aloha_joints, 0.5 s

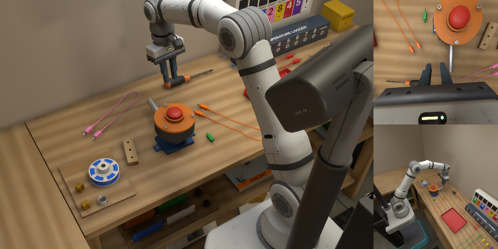R joints -3 35 80 -2 78 -1, 624 21 1010, -21 -4 -98, -9 100 -3, 20. Torso joints 469. Base. Camera -334 593 1920, 59 -39 -71, -53 -84 2
[-0.052, 0.603, 1.395, -0.035, 1.354, -0.020, 0.18, 0.469, 0.000, 0.000, 0.000]

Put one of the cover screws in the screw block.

[-0.119, 0.376, 1.749, 0.082, 1.112, 0.953, 0.18, 0.469, 0.000, 0.000, 0.000]
